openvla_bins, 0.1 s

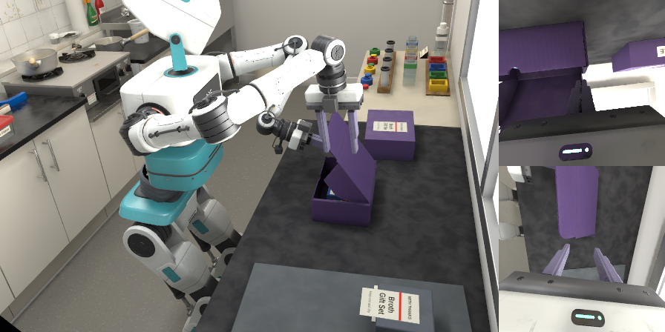R 232 -49 1180, 21 82 53, 89 5 -44, 61. L 295 -50 1458, 94 34 -9, 25 -48 84, 2. Base. Camera 832, -8 -86 -51

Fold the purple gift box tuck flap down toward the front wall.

135 118 145 126 122 128 121 128 128 128 128 128 128 0 128 128 128
